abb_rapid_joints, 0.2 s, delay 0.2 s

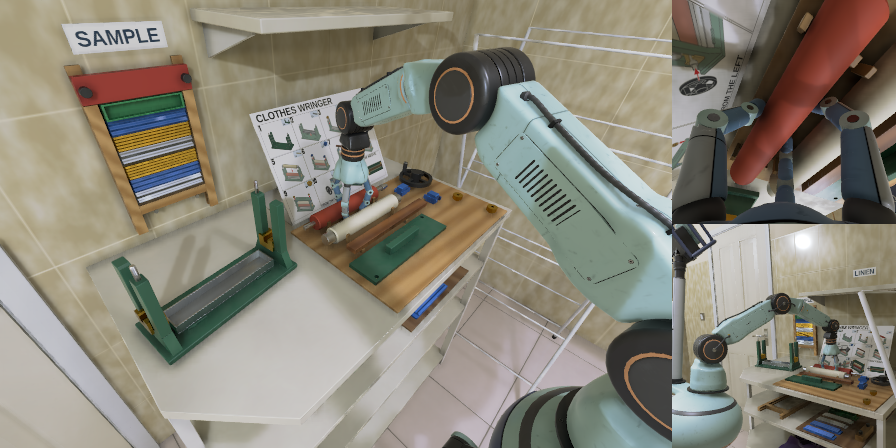R joints 15 50 61 3 61 162, 612 -171 33, 1 0 -100, -100 -3 -1, 56, tips 0 -32 148, 32 22 150, -31 21 150. Torso joints 266. Base. Camera 102 371 524, 57 -56 -60, -68 -73 3
MoveAbsJ [15.2,49.8,60.7,2.5,60.7,162.0], vmax, fine, tool0;
g_MoveTo 56.4;
Set_thumb [0.0,-31.9,147.6];
Set_index [32.3,21.7,150.1];
Set_middle [-31.2,21.4,149.7];
Set_torso [265.8];
Set_base [0.0,0.0,0.0];

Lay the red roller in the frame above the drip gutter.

MoveAbsJ [15.4,47.8,61.1,2.5,62.4,161.9], vmax, fine, tool0;
g_MoveTo 41.3;
Set_thumb [0.0,-9.4,139.3];
Set_index [25.9,13.1,148.8];
Set_middle [-23.4,11.9,147.3];
Set_base [0.0,-0.1,0.0];
